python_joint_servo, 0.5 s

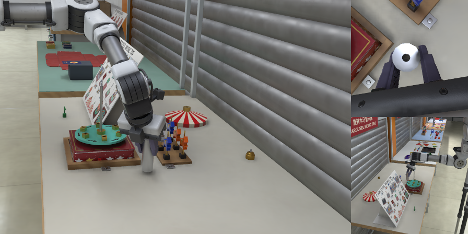R joints -11 94 111 94 107 91 41, 751 -203 69, 30 40 -87, 81 -59 0, 29. Torso joints 677. Base. Camera 496 -1213 509, 29 90 -31, 96 -28 7
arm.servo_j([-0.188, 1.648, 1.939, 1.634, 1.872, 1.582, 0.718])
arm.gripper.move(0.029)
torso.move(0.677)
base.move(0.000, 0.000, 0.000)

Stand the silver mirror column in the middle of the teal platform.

arm.servo_j([-0.324, 1.791, 1.804, 1.824, 1.770, 1.679, 0.743])
arm.gripper.move(0.000)
